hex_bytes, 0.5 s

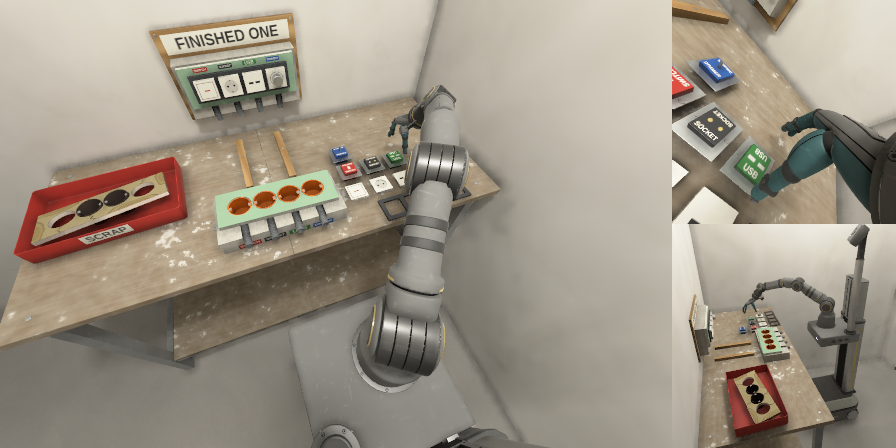R 201 545 703, 0 100 0, -35 0 94, 81, tips 13 -9 104, 20 85 106, 6 88 105. Base. Camera 642, 0 82 57, 100 0 0

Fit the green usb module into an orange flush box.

7F78078DD7FF80181D2927FF88180C7FD7858097F477D800800800800
